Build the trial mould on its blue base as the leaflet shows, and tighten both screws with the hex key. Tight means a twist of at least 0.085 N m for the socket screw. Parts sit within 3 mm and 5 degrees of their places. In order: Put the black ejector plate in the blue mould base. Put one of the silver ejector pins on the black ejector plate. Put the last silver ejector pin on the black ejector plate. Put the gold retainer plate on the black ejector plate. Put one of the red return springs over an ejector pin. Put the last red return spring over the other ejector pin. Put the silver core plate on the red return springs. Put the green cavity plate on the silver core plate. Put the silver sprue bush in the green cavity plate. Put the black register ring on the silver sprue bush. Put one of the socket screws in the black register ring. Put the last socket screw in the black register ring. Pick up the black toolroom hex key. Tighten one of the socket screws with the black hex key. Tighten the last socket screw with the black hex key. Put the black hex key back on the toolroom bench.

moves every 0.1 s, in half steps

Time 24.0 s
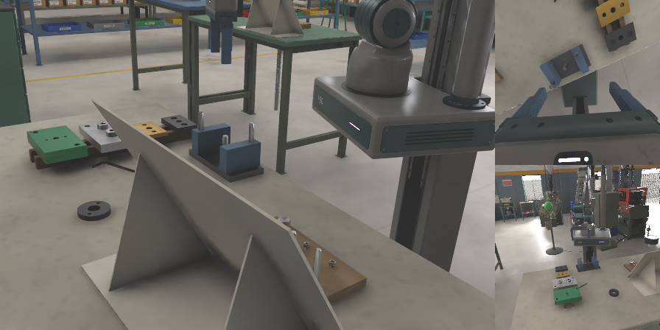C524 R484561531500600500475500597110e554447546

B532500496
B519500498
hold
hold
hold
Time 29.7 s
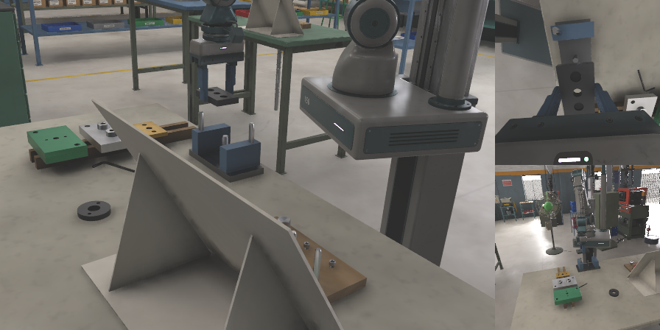C524 R487583526499600500418500442056e531452549

R537538449
R517558475
R506568493
R500562498
R502536500
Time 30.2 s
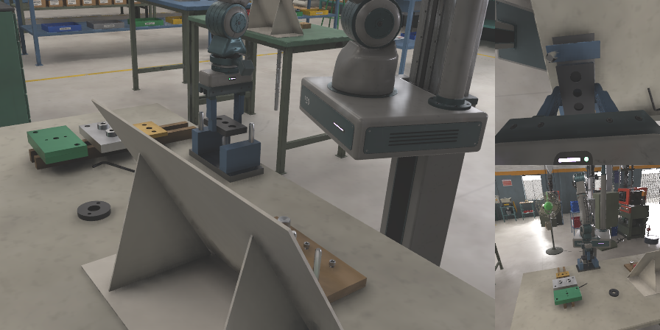C524 R490599521500600500418500442056e520458541

R500510502
hold
hold
R500504500504500503500
R502510500507500504500
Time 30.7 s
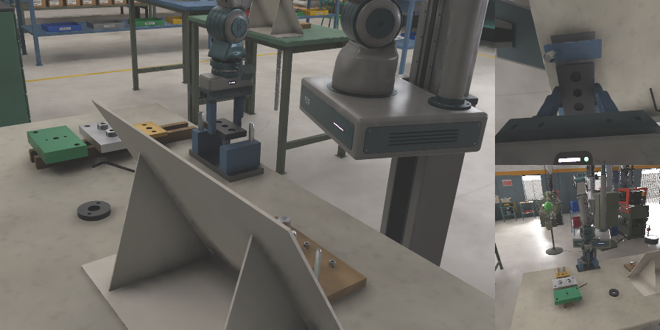C524 R490600521499600501418500442056e519459539

R502510500505500503500
R500506500
R502502502
R502500498
R502502498
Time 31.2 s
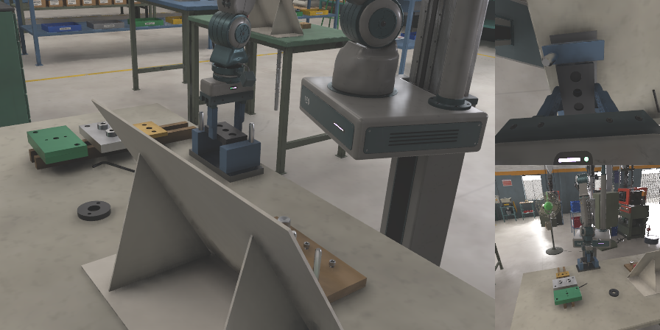C524 R491602521498600503418500442056e518461535

R500506498
R500504500
hold
hold
R500508500496500497500
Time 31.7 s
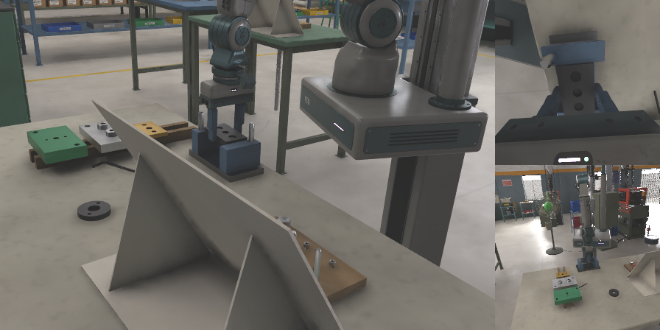C524 R491603521498600503418500442056e517461534

R500522502493500494500
R500532502
R500536500
R500536500
R500534500
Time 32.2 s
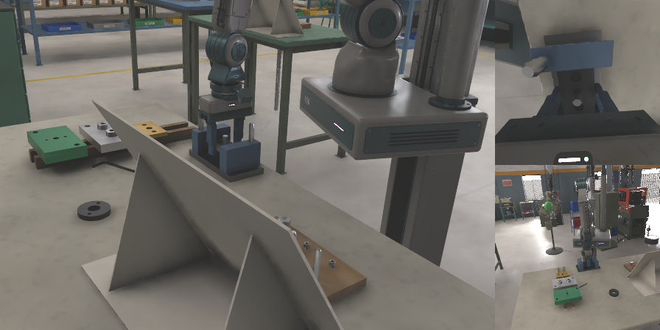C524 R491613521500600500418500442056e509468533

R500524502
R500512500
hold
hold
R500502500500500500514
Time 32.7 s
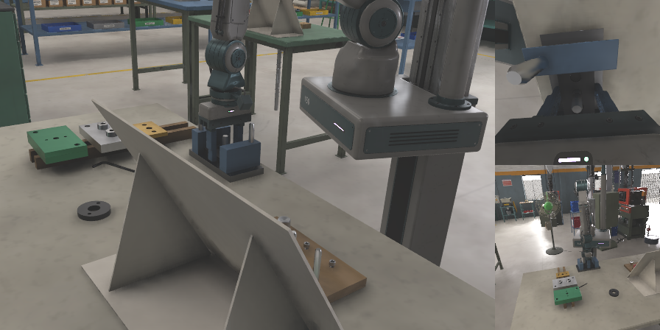C524 R491615521500600500418500442056e506471532

hold
hold
hold
hold
hold
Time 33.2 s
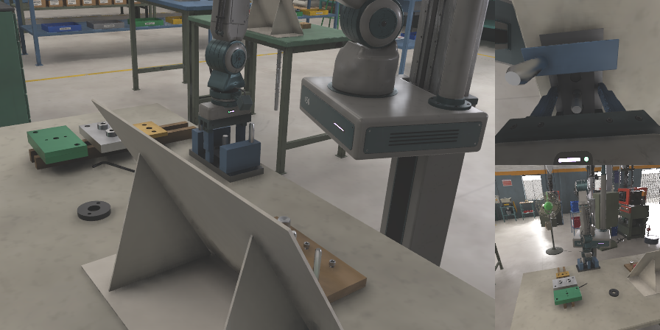C524 R491616521500600500418500442070e506471531

R502468502
R502432500
R501404496e575434544
R503400484e584436536
R511408457e580448517
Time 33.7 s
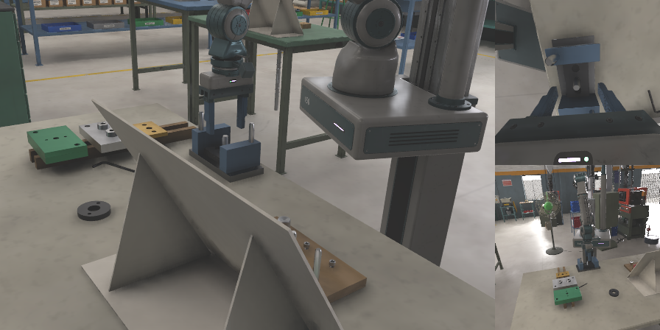C524 R491596519500600500418500442070e520459539

R520424433e566462495
R525442411
R525458397
R528470394
R529478392500500500462
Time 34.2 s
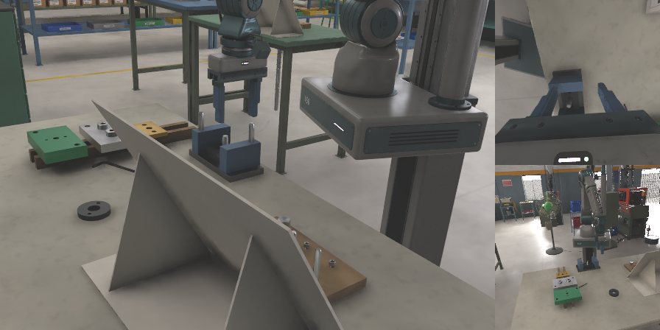C524 R498583494500600500418500442069e532453534

R529484392
R529488390
R531492392
R531494392
R529496390
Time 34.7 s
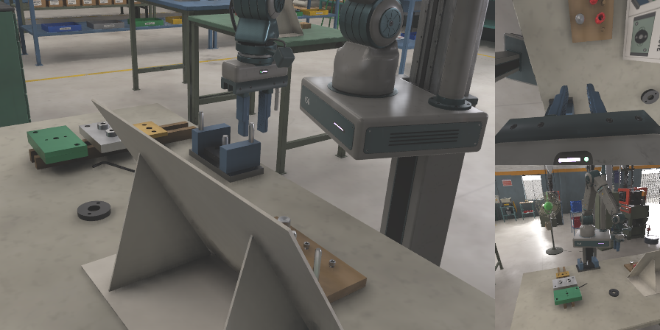C524 R506581466500600500418500442032e532456521

R529498390
R529500392
R531502392
R529504392
R529510392
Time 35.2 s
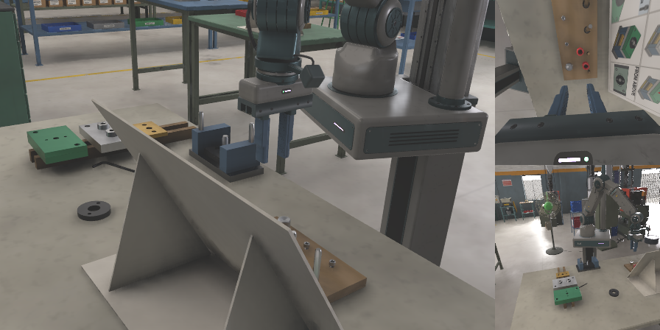C524 R514581437500600501418501442032e531465504

R528516395
R526522403
R523530419
R518538434
R511548455
